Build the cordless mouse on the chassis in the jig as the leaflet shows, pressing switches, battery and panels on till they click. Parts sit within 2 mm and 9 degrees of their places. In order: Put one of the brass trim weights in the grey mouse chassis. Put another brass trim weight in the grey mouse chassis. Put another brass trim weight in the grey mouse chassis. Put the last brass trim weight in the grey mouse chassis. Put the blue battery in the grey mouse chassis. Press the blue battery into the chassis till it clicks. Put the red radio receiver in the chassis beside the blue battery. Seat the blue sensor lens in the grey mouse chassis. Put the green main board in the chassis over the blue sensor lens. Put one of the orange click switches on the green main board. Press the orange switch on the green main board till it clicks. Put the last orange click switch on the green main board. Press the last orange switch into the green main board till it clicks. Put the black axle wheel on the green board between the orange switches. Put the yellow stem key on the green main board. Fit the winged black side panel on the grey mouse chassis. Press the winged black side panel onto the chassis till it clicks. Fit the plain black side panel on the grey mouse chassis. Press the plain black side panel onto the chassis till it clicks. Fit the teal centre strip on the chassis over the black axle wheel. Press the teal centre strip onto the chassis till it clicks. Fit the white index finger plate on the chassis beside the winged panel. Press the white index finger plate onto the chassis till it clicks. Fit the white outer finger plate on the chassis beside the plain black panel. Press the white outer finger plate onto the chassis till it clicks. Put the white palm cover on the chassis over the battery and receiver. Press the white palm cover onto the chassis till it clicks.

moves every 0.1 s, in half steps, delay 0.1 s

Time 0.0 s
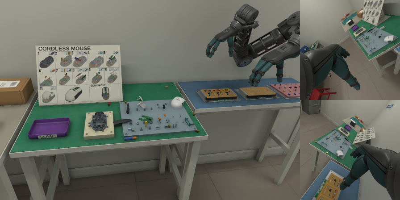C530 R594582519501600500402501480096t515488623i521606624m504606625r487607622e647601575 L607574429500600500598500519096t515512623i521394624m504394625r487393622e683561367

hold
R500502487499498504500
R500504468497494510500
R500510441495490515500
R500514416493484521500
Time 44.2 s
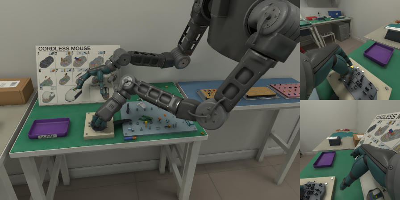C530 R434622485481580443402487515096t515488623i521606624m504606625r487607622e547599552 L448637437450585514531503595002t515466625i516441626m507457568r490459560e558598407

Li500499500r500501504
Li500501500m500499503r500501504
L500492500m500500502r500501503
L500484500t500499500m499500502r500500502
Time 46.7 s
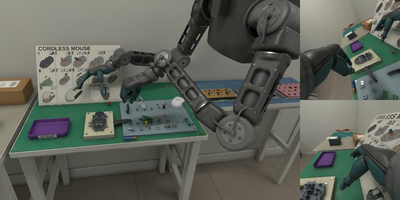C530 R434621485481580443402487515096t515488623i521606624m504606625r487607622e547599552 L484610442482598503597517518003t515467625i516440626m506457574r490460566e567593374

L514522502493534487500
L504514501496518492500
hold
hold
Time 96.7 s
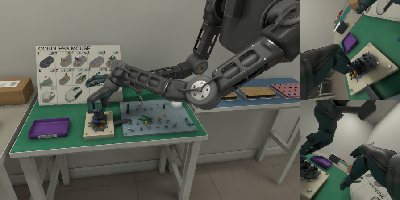C530 R443623481425561473442421480096t515488623i521606624m504606625r487607622e571604542 L450632443504597474598501518000t515460624i517449626m506456574r490460566e547579407

L500502500m500500497r500500497
Lm500500497r500499498
Lm500500497r500499498
L498500499
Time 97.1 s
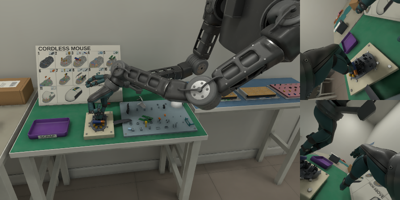C530 R443623481425561473442421480096t515488623i521606624m504606625r487607622e571604542 L450633443504597474598501518000t515460624i517449625m506456570r490459562e547579407

Lt501496499i501504499
hold
L500502500
hold
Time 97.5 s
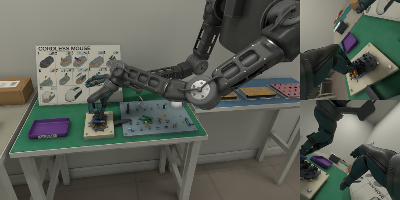C530 R443623481425561473442421480096t515488623i521606624m504606625r487607622e571604542 L450633443504597474598500518000t515461624i517449625m506456569r490459561e547579407

Lt500496498
L500504500
L500508500
L500510500
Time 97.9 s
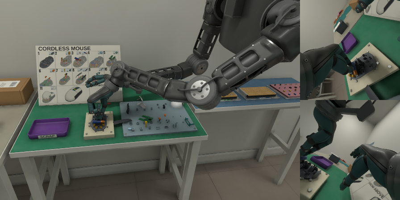C530 R443623481425561473442421480096t515488623i521606624m504606625r487607622e571604542 L450633443504597474598501518000t515461624i517450625m506456569r490459561e547579408

L500510500
L501512498t501492497i501507497
R500500500 L503516499t502482494i503516493m500500499r500500499
L503518497t503473489i504524488m500499498r500499498
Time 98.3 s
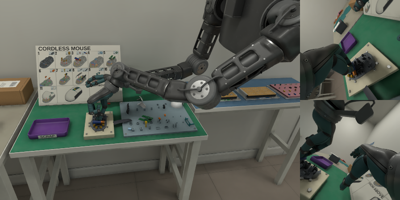C530 R443623481425561473442421480096t515488623i521606624m504606625r487607622e571604542 L450634444504597475598501517000t515462624i517451625m506456569r490459561e547579408

L504520495t503476490i504521489m500500497r500499497
L504522493t504476490i505523489m500500497
L503526490t505475489i505523488m500500497r500499498
L504526489498500499500r500499498
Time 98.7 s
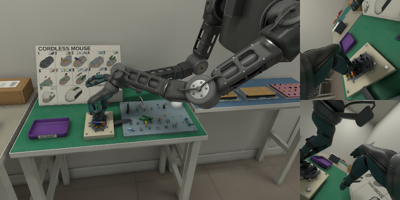C530 R443623481425561473442421480096t515488623i521606624m504606625r487607622e571604542 L450636445504597475598501517000t514460624i517451625m506456566r490458558e547579409

L504528487t503485495i502512495r500500499
L505530485t505477492i504519491e499500491
L501500496500500500500t506474489i504523488e500500500
L502500494t507478492i504518491m500499500
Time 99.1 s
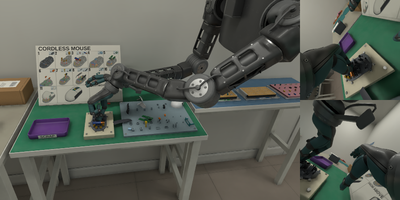C530 R442623481425561473442421480096t515488623i521606624m504606625r487607622e571604541 L449636446503597475599501517000t511460624i517452625m506456564r490457557e546579409

Lt504493499i500503499m500500502r500500502
Lt505491498i501506498m500500504r500501503
Lt508474489i505523488m500501502r500501502
Lt506486495i503513495
